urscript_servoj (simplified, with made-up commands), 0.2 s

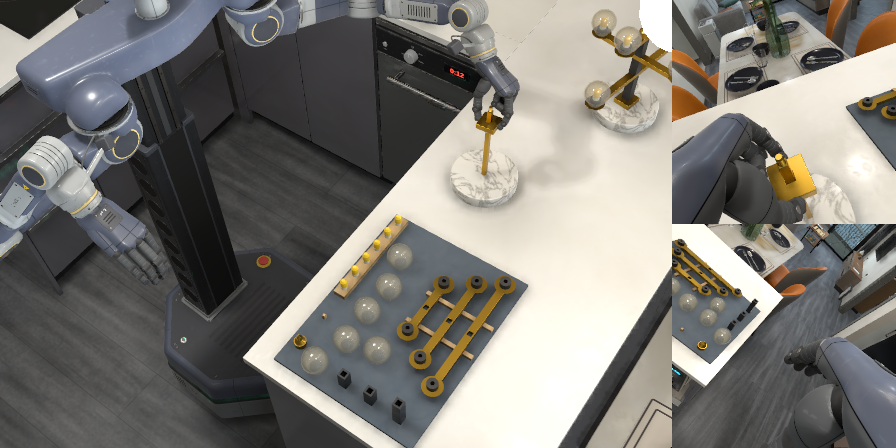R joints 91 86 -37 111 98 -105 12, 341 -369 392, 1 0 -100, 99 15 1, 96, tips 15 -12 123, 21 106 124, 4 106 125, -13 107 122, -28 104 102. L joints 71 73 -68 72 85 -66 6, 573 413 212, 5 -37 -93, -99 -10 -1, 25, tips 15 -19 124, 15 -73 125, 6 -45 63, -10 -43 56, -22 -42 51. Torso joints 703. Base. Camera 1231 -734 1614, -43 41 -80, 76 64 -8
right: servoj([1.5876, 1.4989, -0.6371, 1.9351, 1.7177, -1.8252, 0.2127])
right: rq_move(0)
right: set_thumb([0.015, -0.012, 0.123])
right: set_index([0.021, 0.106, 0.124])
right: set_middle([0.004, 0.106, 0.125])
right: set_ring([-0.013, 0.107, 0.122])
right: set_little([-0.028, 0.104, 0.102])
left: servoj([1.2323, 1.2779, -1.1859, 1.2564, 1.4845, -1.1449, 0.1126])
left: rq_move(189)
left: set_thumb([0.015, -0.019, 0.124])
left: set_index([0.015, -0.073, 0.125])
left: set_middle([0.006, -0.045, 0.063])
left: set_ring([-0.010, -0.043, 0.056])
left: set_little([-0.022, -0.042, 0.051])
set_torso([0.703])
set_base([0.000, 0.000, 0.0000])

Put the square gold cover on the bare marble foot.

right: servoj([1.5878, 1.4999, -0.6360, 1.9340, 1.7188, -1.8260, 0.2126])
left: servoj([1.2435, 1.2071, -1.2392, 1.2434, 1.4603, -1.0723, 0.0671])
left: rq_move(230)
left: set_thumb([0.016, -0.035, 0.121])
left: set_index([0.017, -0.057, 0.121])
left: set_ring([-0.011, -0.042, 0.057])
left: set_little([-0.021, -0.042, 0.051])
set_base([0.000, 0.000, -0.0003])
